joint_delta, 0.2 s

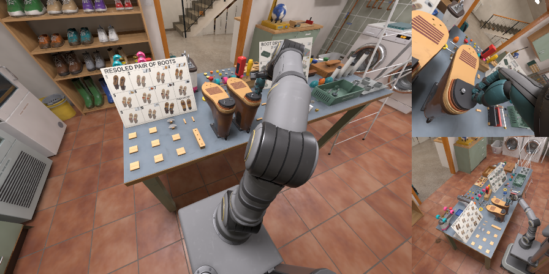R joints 27 -1 -15 89 11 52 -22, 417 -278 228, 3 -8 -100, 91 -42 6, 1, tips 13 32 105, 20 44 106, 5 47 106. Torso joints 384. Base. Head -22 50. Camera 11 130 552, 60 -24 -77, -37 -93 0

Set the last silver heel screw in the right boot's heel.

R500499500501500500500502t500499500i500501500m500502500 B500500500 E500500
